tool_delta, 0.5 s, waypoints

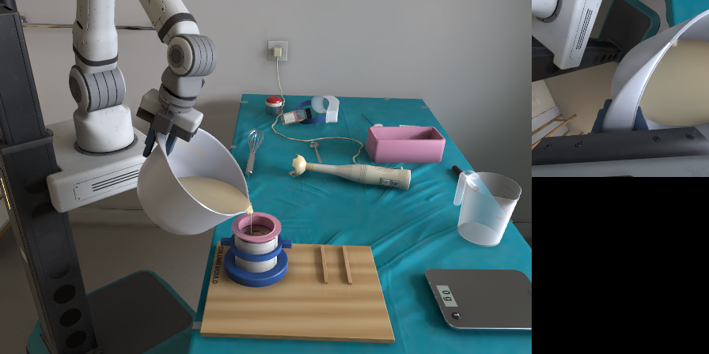R -212 438 856, -39 92 8, 90 40 -19, 24. Base. Camera 701, 1 49 87, 100 -2 0

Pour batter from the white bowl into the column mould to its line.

R500498496497500500477 B500500500
